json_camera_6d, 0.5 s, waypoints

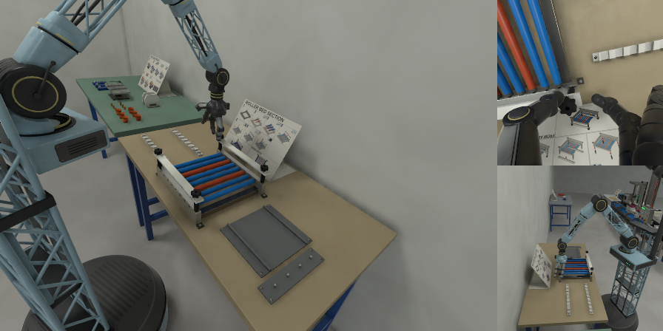R -166 -165 1203, -10 84 54, -42 -53 74, 49, tips 0 -41 176, 30 123 159, 0 31 178, -30 125 157. Base. Camera 1519, 10 -84 -53
{"arm": {"position": [-0.166, -0.165, 1.203], "rotation": [-0.902, 0.151, -0.405, -0.420, -0.526, 0.739], "gripper": 0.049, "thumb": [0.000, -0.041, 0.176], "index": [0.030, 0.123, 0.159], "middle": [0.000, 0.031, 0.178], "ring": [-0.030, 0.125, 0.157]}, "base": [0.000, 0.000, 0.000]}

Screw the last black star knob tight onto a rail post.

{"arm": {"position": [-0.179, -0.162, 1.193], "rotation": [-0.843, 0.215, -0.494, -0.529, -0.502, 0.684], "gripper": 0.042, "thumb": [0.000, -0.034, 0.176], "index": [0.030, 0.125, 0.157], "middle": [0.000, 0.031, 0.178], "ring": [-0.030, 0.125, 0.157]}, "base": [0.000, 0.000, -0.001]}
